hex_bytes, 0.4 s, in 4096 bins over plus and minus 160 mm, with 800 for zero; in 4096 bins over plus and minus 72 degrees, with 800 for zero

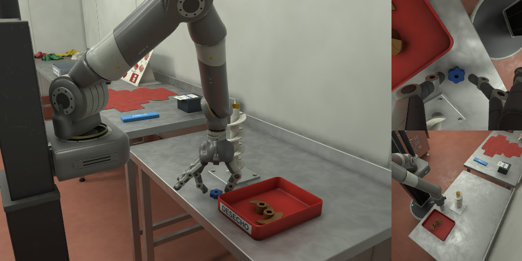R 59 571 1061, -1 100 0, -99 -1 12, 54, tips 0 -40 176, 30 124 157, 0 37 178, -30 123 159. Camera 610, 0 33 94, 100 1 0

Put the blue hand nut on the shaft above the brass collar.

7FC7FE885800800800A57800800800800800800800800800800800800
